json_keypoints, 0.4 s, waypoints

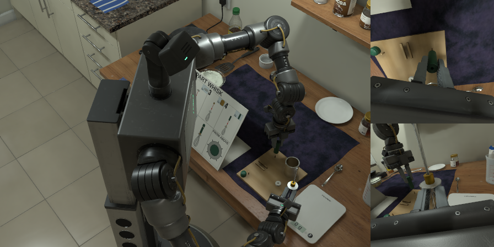R 493 36 159, 36 93 -2, 93 -36 -1, 13. L 446 282 104, 0 0 -100, 91 42 0, 20. Base. Camera 282 -963 1570, -11 66 -74, 99 13 -4
{"right": {"points": [450.2, -75.8, 160.7, 477.5, 42.2, 158.8, 508.3, 30.4, 158.6]}, "left": {"points": [445.6, 283.0, 224.3, 463.7, 290.8, 104.3, 427.7, 274.2, 104.3]}, "base": [0.0, 0.0, 0.000]}

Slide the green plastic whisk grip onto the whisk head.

{"right": {"points": [449.9, -76.2, 160.8, 483.2, 39.5, 159.0, 502.1, 32.4, 158.9]}, "left": {"points": [454.4, 241.4, 302.8, 463.2, 245.2, 182.8, 445.1, 236.8, 182.8]}}
